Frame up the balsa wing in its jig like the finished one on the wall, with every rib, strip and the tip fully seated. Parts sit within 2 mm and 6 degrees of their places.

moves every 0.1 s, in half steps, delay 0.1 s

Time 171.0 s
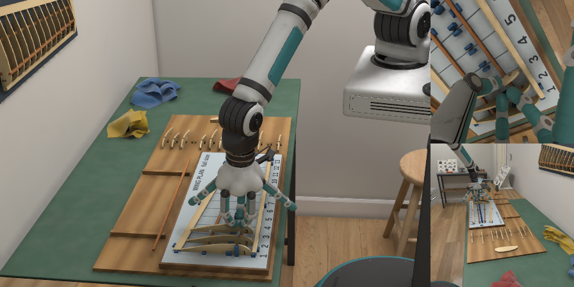C528 R504694536498600503487503401012t500486647i613463629m508511647r491512647l391465633e562569593

R502512500496500498500
R502512500
R502510502
hold
hold
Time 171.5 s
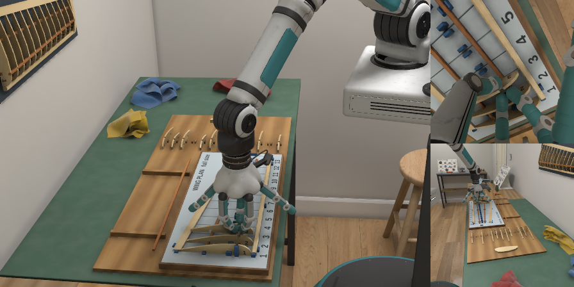C528 R504697536500600500486500401012t500486647i613463629m508511647r491512647l391465633e561571593

hold
Rt500504500m498497500r502497500l496498496
Rt500505500m497496500r503496500
Rt500505500m497496500r503496500
Rt500505500m496495500r504495500
Rt500502500m495494502r505494502
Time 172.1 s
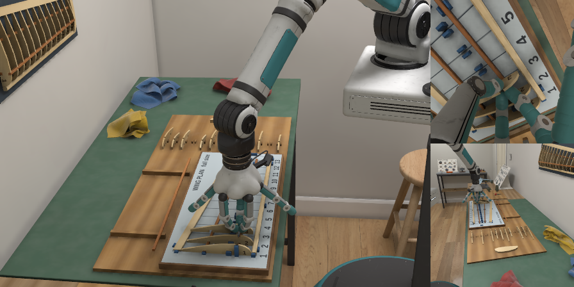C528 R504697536500600500486500401005t500490647i613463629m507508648r493509647l390464632e561571593

Rm498498498r505494501
Rt500505497i499500501m496496495r504496495
Rt500508495i496501504m494494492r506494492l501500500
Rt500511494i494502505m493493493r506493491l504502504
Rt500510494i494502506r506493493l506502505
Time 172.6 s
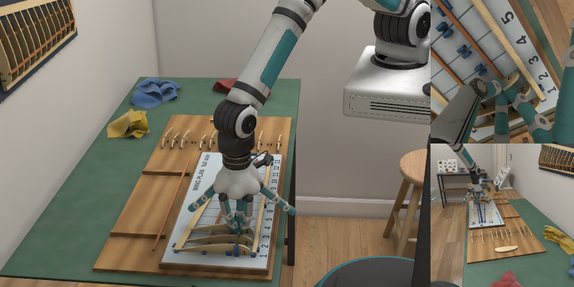C528 R504697536500600500486500401002t500492647i611464631m506507648r494507648l391465633e561571593

Ri494502505l506502504
Ri494502505m494492494l505502504
Ri494502505l505502504
Rt500508495i494502504l506502504
Ri497501502l502501502
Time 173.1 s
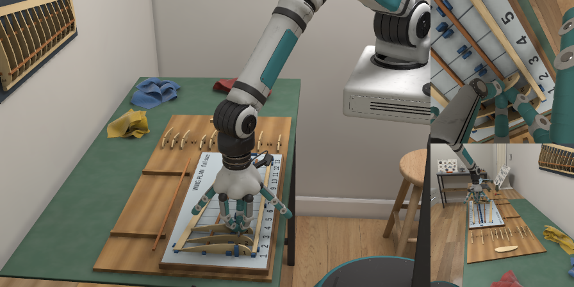C528 R504697536500600500486500401002t500492647i603466638m506507647r493507648l398467639e561571593

R502496502
R502492502i497501502l501500500
R502490500
hold
Rl503501502
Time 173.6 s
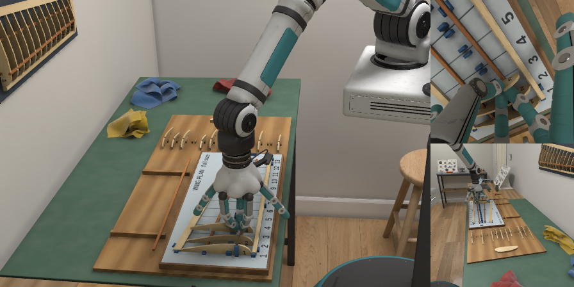C528 R504696536500600500486500401002t500492647i598468641m506507647r494507647l403469642e561570593

Rl504501502
hold
R502502502502500500500
R504508502506500500500l502501501
R506512500508498500500l503501501
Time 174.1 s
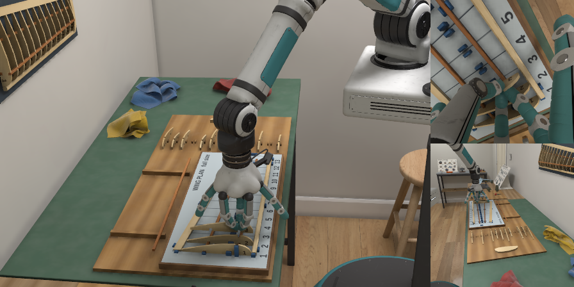C528 R504697536500600501486501401001t500492647i596469642m506507647r494507647l408470644e561571592

R506514500510498498500
R502512500
hold
R502506504
hold
